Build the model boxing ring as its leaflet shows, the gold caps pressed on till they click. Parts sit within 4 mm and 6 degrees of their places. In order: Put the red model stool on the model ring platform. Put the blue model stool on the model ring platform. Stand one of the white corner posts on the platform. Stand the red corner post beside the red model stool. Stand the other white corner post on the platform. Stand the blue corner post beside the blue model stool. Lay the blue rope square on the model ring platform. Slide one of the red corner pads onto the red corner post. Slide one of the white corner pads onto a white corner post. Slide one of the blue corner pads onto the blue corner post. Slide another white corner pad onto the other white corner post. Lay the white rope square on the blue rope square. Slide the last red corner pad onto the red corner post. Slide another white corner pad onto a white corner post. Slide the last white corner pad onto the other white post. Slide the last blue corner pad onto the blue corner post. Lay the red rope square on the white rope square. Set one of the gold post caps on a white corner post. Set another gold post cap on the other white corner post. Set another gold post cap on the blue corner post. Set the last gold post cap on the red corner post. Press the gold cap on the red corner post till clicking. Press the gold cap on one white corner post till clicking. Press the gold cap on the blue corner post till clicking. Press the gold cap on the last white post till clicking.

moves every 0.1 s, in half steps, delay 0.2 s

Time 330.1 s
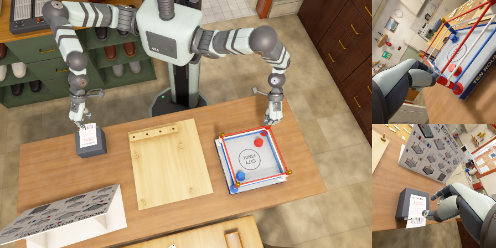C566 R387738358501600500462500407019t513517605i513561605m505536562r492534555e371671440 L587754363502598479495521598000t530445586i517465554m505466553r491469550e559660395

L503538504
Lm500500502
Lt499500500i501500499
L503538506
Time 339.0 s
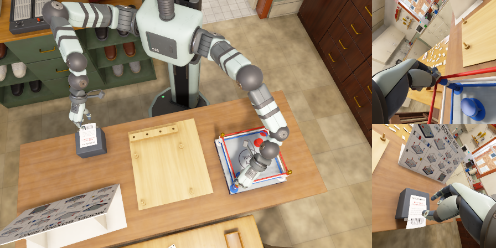C566 R388738357500600500462500407019t513517605i513561605m505536562r492534555e371671440 L548754296488598485561519577000t529445585i517465553m504467554r491469550e550680374

L514458510500498500500m501499499
L529454511500496500500
L545462514500492500500
L560476517500488500500
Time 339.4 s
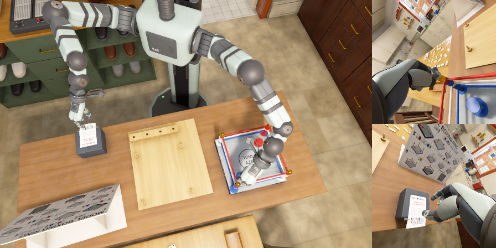C566 R388738358500600500462500407019t513517605i513561605m505536562r492534555e371671441 L551746297488598485561519577000t529445585i517465553m505466554r491469550e551676376

L577492522500480500500
L590504526500476500500
L595512529500472500500
L597514526500470500500
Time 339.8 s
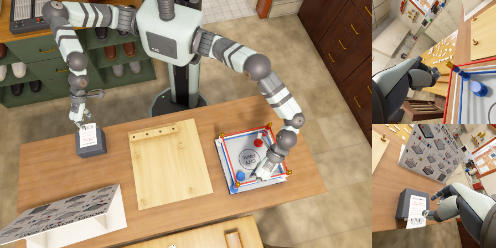C566 R388738358500600500462500407019t513517605i513561605m505536562r492534555e371671441 L567742301490598484550519585000t529445585i517465553m505466554r491469550e558674382

L599512526500472500500
L597512526500474498500
L586510526500478498500
L574508523500484500500
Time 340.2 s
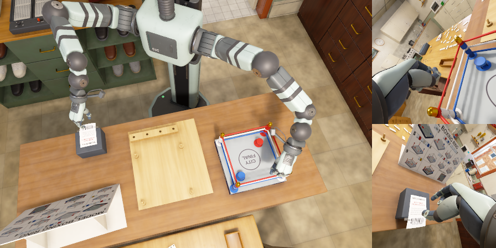C566 R388738358500600500462500407019t513517605i513561605m505536562r492534555e371671441 L586745306493598482534519592000t529445585i517465553m505466554r491469550e564675385

L552506517500490500500
L530504511
L513500506500498498500
hold
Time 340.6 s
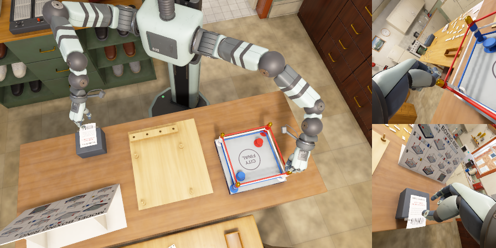C566 R388738358500600500462500407019t513517605i513561605m505536562r492534555e371671441 L600747310495598482524519595000t529445585i517465553m505466554r491469550e571680389

hold
hold
hold
hold
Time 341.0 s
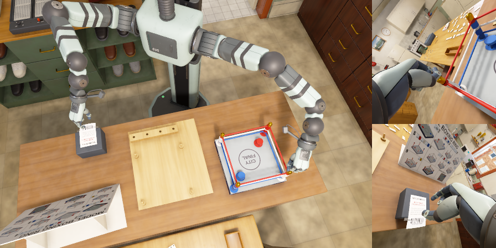C566 R388738358500600500462500407019t513517605i513561605m505536562r492534555e371671441 L601747310496598482523519595000t529445585i517465553m505466554r491469550e571681389

hold
L496496503
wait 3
L499524504
L499548504498500502500
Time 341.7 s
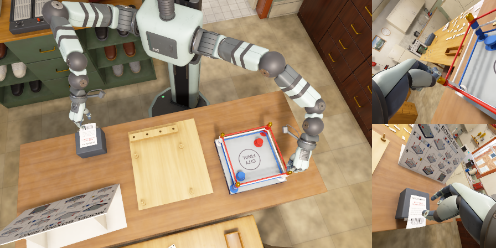C566 R388738358500600500462500407019t513517605i513561605m505536562r492534555e371671441 L601747310496598482523519595000t529445585i517465553m505466554r491469550e571680389

L501550504
L500532502
L499526506
L499532506
